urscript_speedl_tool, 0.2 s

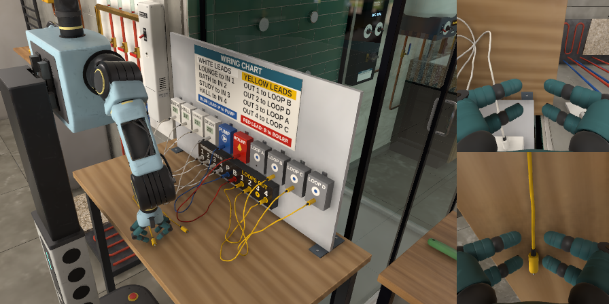R -253 884 971, -1 100 2, 94 1 35, 25, tips 19 -20 109, 19 20 109, -19 20 109, -19 -21 109. L -398 680 1509, 3 100 2, -62 0 78, 24, tips 19 20 109, 19 -20 109, -19 -20 109, -19 20 109. Base. Camera 884, 0 49 87, 100 -1 0

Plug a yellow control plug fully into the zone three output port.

speedl(in_tool([0.001, -0.001, 0.020, 0.00, 0.00, 0.00]), a=5) # right
rq_move(198) # right
set_thumb([0.000, 0.000, 0.000]) # right
set_index([0.000, 0.000, 0.000]) # right
set_middle([0.000, 0.000, 0.000]) # right
set_ring([0.000, 0.000, 0.000]) # right
speedl(in_tool([0.000, 0.000, 0.000, 0.00, 0.00, 0.00]), a=5) # left
rq_move(201) # left
set_thumb([0.000, 0.000, 0.000]) # left
set_index([0.000, 0.000, 0.000]) # left
set_middle([0.000, 0.000, 0.000]) # left
set_ring([0.000, 0.000, 0.000]) # left
set_base([0.000, 0.000, 0.00])
